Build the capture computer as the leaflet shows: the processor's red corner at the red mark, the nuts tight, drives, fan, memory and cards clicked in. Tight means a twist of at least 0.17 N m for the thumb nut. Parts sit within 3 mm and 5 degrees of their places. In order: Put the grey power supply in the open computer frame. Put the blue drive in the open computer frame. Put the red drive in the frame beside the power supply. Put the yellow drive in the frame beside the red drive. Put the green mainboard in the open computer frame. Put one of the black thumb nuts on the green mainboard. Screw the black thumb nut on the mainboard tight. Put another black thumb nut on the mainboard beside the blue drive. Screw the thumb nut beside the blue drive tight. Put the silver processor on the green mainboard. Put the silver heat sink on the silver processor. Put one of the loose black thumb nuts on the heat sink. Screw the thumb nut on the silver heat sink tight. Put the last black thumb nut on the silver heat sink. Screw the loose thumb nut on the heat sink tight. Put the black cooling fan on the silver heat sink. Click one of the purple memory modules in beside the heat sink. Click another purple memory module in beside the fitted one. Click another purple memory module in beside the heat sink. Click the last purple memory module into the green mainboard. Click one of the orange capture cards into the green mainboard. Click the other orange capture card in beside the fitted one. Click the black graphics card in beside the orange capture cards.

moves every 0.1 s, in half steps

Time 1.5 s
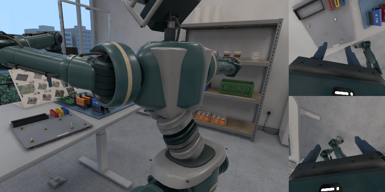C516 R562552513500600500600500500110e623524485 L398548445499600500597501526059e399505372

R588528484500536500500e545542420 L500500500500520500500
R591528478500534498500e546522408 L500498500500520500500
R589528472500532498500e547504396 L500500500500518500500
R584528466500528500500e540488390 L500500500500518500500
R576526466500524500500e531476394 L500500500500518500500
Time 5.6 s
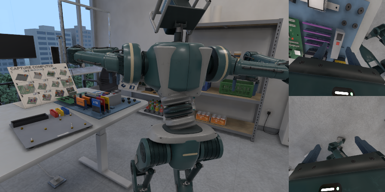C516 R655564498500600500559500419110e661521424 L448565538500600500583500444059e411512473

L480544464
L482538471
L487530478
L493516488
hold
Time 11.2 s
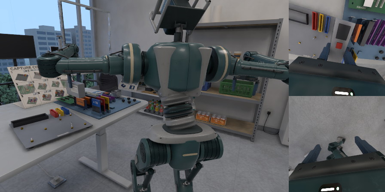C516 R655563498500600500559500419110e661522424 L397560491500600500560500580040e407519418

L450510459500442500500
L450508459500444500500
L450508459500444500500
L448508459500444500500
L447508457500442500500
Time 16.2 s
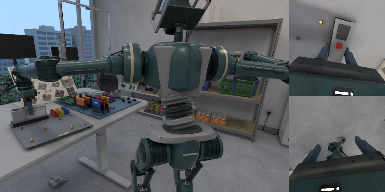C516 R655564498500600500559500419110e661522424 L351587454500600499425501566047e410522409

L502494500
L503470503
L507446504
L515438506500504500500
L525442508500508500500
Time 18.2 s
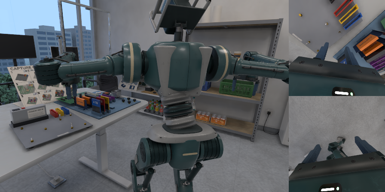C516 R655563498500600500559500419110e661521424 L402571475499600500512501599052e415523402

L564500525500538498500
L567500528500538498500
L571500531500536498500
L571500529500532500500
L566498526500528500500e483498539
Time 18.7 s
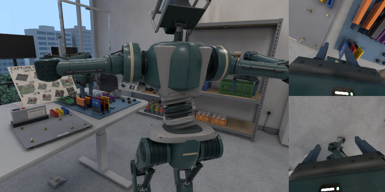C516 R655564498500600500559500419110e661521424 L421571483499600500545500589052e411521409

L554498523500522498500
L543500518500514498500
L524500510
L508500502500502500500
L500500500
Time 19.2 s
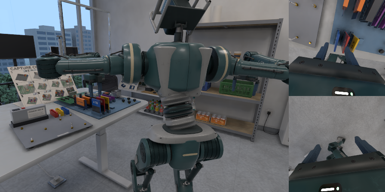C516 R655564498500600500559500419110e661522424 L430570486500600500555500583052e408520415

hold
hold
hold
L500500500500500500470
hold
hold
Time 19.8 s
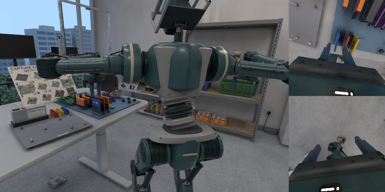C516 R655564498500600500559500419110e661522424 L430570487500600500555500583033e408520415

hold
hold
hold
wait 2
L498518500
L494534501
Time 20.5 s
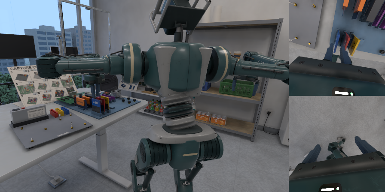C516 R655564498500600500559500419110e661522424 L430573487500600500556500583022e408520415

L496542499
L498542500
L500536500
L500526500
hold
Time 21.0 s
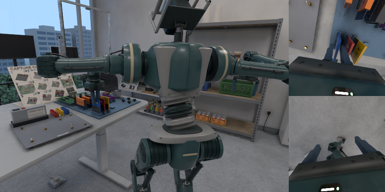C516 R655564498500600500559500419110e661522424 L429582486500600500555500583022e408519415

L500502500
L500500500
hold
L500500500500500500478
hold
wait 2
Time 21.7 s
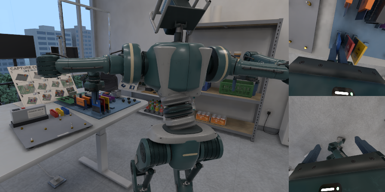C516 R655564498500600500559500419110e661522424 L429582486499600500555500583007e408519415

hold
hold
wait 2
L500478500
L498454500
L494436499
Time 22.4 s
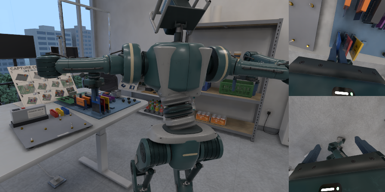C516 R655564498500600500559500419110e661522424 L429576486500600500555500583006e408519414

L484424500500502500500e502506500
L467426500e501508504
L452434501498504500500e499506506
L440454502
L434478503500506500500
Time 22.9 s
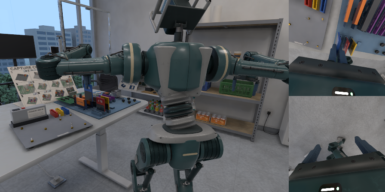C516 R655564498500600500559500419110e661522424 L417559487500600500558500582006e408521415

L419502502500508500500
L407522501500508502500
L403534502500508502500
L405536502501510502500
L415532503502508500500
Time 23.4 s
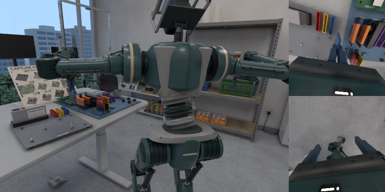C516 R655564498500600500559500419110e661522424 L393565487501600500565500576006e408520414

L430528502500506500500
L442524501500504502500
L456518502
L477510501
L494504501
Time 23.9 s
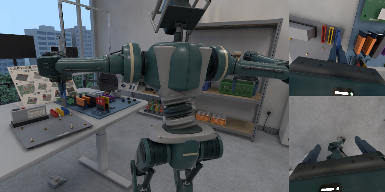C516 R655564498500600500559500419110e661522424 L381570488500600500566500575006e407519417

hold
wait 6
L500502502
L500506502
L500510502
L500510502500502502500
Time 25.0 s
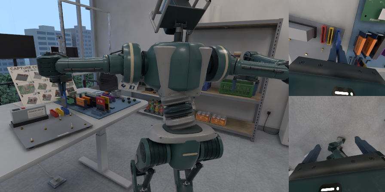C516 R655564498500600500559500419110e661522424 L381571488500600500566500575006e407519418

L500510500
L500512500
L500512500
L500510500
L500510500
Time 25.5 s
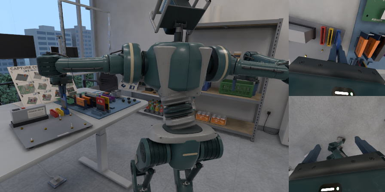C516 R655564498500600500559500419110e661522424 L381575488499600500567501574006e407519418

L500510500
L500510500
L500510500
L500512500
L500512500
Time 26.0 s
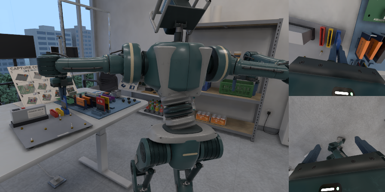C516 R655564498500600500559500419110e661522424 L381577488499600500567501574006e407519418

L500510500e502506500
L500510500e500506500
L500510500e500502502
L500510500e500500502
L500508500e500500500
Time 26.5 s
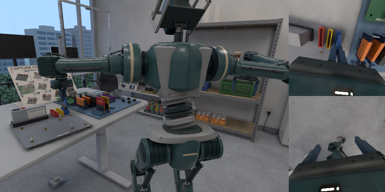C516 R655564498500600500559500419110e661522424 L381581488499600500567501574006e407520418

L500512500e500500502
L500516500e500502500
L500520500
L500520498
hold
L500518498
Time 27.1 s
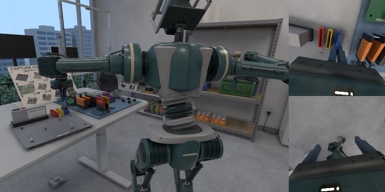C516 R656564498500600500559501419110e661522424 L381581488499600500567501574006e407520418

L500514498
L500508498
L500504498
L500502498
hold
hold
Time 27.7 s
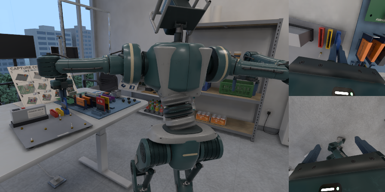C516 R655564498500600500559500419110e661522424 L381581488499600500567501574006e407520418

L500500500500500500516
hold
hold
L500494502
L502474500
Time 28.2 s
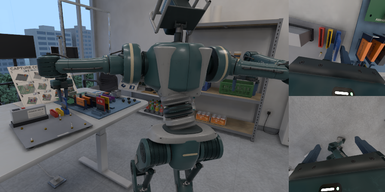C516 R655564498500600500559500419110e661522424 L381580488499600500567501574022e407520418

L506452501
L516448502
L528456503
L546472505500498500500
L564486507500496500500
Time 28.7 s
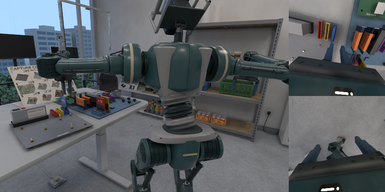C516 R655564498500600500559500419110e661522424 L387569489499600500566500575022e408520416

L580498509499494498500
L592504509499492498500
L598506511500492498500
L596506510500492498500e498504510
Re500498500 L592506511500492498500
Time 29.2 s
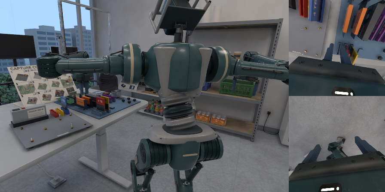C516 R655564498500600500559500419110e661522424 L414570492499600500560500580022e408520417

L588506510500492498500
L576504508500494498500
L564504507499496498500
L552504506499496498500
L542502506
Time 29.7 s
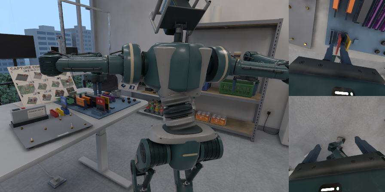C516 R655564498500600500559500419110e661522424 L431571494500600500556500583022e406519423

L522500503
L506500499
hold
hold
hold
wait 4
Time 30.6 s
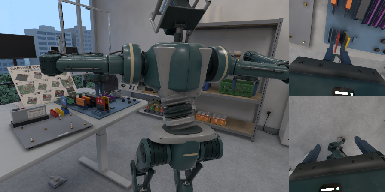C516 R655564498500600500559500419110e661522424 L434571494501600500556500583022e405518425

L500518502501500502500
L500536502
L500542500
L500540500
L500534500
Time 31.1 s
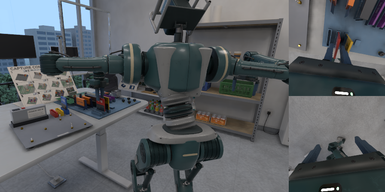C516 R655564498500600500559500419110e661522424 L434579494499600500556500583022e405519425

L500526500
hold
hold
L502500500
hold
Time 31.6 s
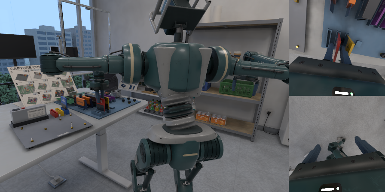C516 R655564498500600500559500419110e661522424 L434583494499600500556500583022e405519425

L500500500500500500478
hold
hold
hold
hold
hold
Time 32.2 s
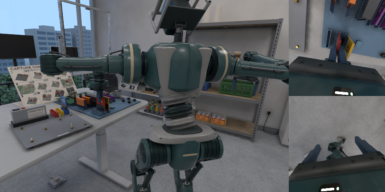C516 R655564498500600500559500419110e661522424 L434583494499600500556500583006e405519425

L500480500
L498458500
L494440499
L486430497
L471426491
